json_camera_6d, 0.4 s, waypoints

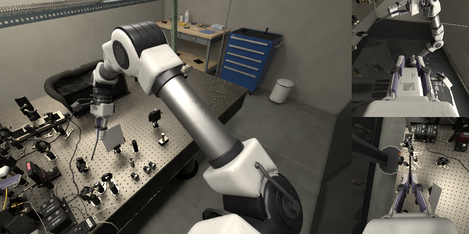R -296 74 619, -14 97 19, -86 -21 46, 4. L -449 160 419, 88 -38 27, -11 -74 -66, 29. Camera 1652, 0 -74 -67
{"right": {"position": [-0.296, 0.074, 0.619], "rotation": [-0.490, 0.099, -0.866, -0.861, -0.213, 0.463], "gripper": 0.004}, "left": {"position": [-0.449, 0.160, 0.419], "rotation": [-0.451, -0.553, 0.700, -0.115, -0.742, -0.660], "gripper": 0.029}}

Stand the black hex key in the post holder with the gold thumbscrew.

{"right": {"position": [-0.236, 0.031, 0.719], "rotation": [-0.579, 0.593, -0.560, -0.811, -0.345, 0.474], "gripper": 0.000}, "left": {"position": [-0.449, 0.160, 0.418], "rotation": [-0.451, -0.555, 0.699, -0.114, -0.741, -0.662], "gripper": 0.030}}
